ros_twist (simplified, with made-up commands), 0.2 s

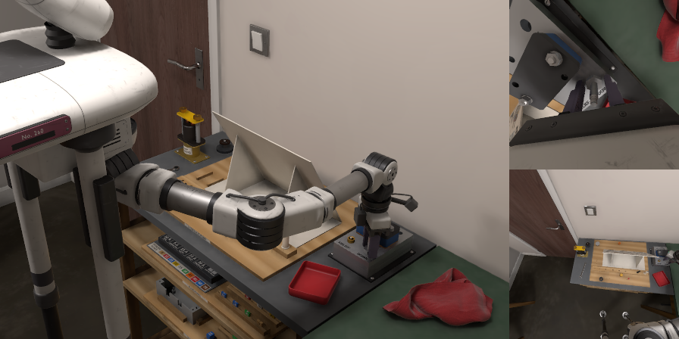R 708 -376 67, 0 1 -100, -62 -79 -1, 36. Base. Camera -409 -1055 1018, 63 60 -50, 69 -72 0

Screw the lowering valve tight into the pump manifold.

twist: {linear: {x: 0.000, y: 0.000, z: 0.000}, angular: {x: -0.02, y: -0.01, z: 2.08}}
gripper: {position: 0.036}
cmd_vel: {linear: {x: 0.000, y: 0.000}, angular: {z: 0.00}}
